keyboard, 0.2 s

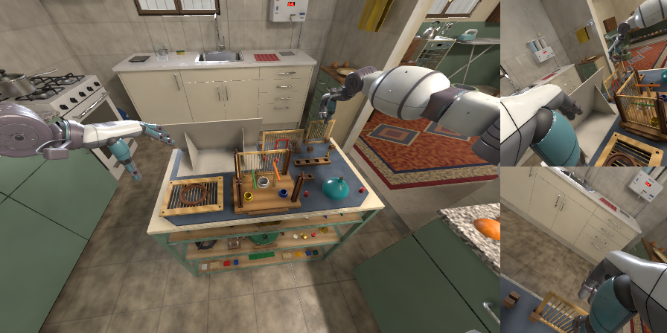R 392 450 800, 0 100 0, -12 0 99, 30, tips 21 33 153, 30 83 155, 5 83 154. L -297 348 378, 26 95 14, -46 25 -85, 119, tips 21 14 152, 30 -130 154, 6 -130 154. Base. Head -14 46. Camera 628, 0 72 70, 100 0 0

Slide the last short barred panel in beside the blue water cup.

R> f13
